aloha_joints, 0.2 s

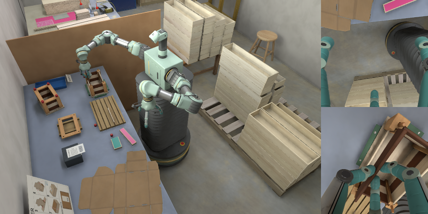R joints 110 66 -111 91 -119 105 2, 485 -468 151, 2 -6 -100, -98 19 -3, 12, tips 0 -6 146, 15 10 147, -15 10 146. L joints 128 65 -99 111 -117 137 -79, 382 353 319, 0 0 -100, 24 -97 0, 142, tips 0 82 147, 71 -41 147, -71 -41 147. Torso joints 308. Base. Camera 911 1228 1444, -40 -57 -72, -82 58 0
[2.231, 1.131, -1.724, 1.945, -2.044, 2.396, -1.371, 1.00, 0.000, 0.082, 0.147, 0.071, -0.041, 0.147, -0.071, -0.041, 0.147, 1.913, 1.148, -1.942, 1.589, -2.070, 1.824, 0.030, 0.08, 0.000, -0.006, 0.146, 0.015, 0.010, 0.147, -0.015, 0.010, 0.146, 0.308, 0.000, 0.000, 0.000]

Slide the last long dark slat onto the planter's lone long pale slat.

[2.231, 1.131, -1.724, 1.945, -2.044, 2.396, -1.371, 1.00, 0.000, 0.082, 0.147, 0.071, -0.041, 0.147, -0.071, -0.041, 0.147, 1.903, 1.143, -1.942, 1.597, -2.076, 1.815, 0.046, 0.00, 0.000, 0.005, 0.140, 0.008, 0.001, 0.141, -0.009, 0.002, 0.142, 0.308, 0.000, 0.000, 0.000]
